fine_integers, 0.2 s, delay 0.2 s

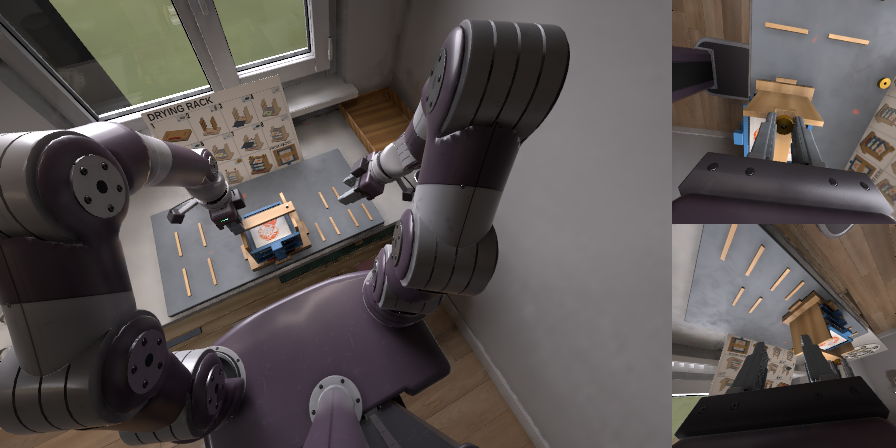R 341 -223 226, 37 43 -82, -76 64 0, 48. L 392 66 189, 0 -1 -100, 100 -4 0, 24. Base. Camera 0 -28 787, 42 -20 -88, -43 -90 0
34089,-22316,22638,-10868,23335,3340,4765,39195,6626,18901,22546,21741,-90,2426,0,0,0

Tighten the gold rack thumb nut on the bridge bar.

34062,-22323,22640,-10867,23325,3332,4765,39201,6607,18924,22862,21305,-73,4022,-5,0,0
